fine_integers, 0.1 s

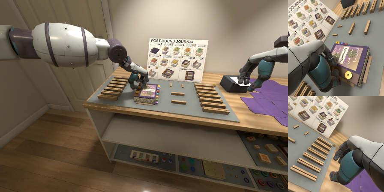R 741 -351 173, 0 0 -100, 100 0 0, 40, tips 22 28 153, 30 88 154, 6 88 154. L 794 145 58, -2 5 -100, -75 66 4, 4, tips 24 -40 133, 27 -73 136, 9 -55 79. Base. Camera 265 16 413, 78 15 -61, 18 -98 0
74108,-35149,17300,-22254,-22158,-54,3986,2173,2756,15255,3009,8806,15419,630,8759,15434,79412,14546,5814,-12869,28630,774,360,2404,-4012,13294,2671,-7331,13553,853,-5493,7913,0,0,0

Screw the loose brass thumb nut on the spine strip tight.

74152,-35152,17262,-22249,-22155,-44,3994,2181,2766,15257,3011,8801,15422,632,8768,15433,79557,14391,5837,-8563,30245,662,0,2509,-4637,13048,2767,-6800,13248,852,-5440,7980,13,-16,0
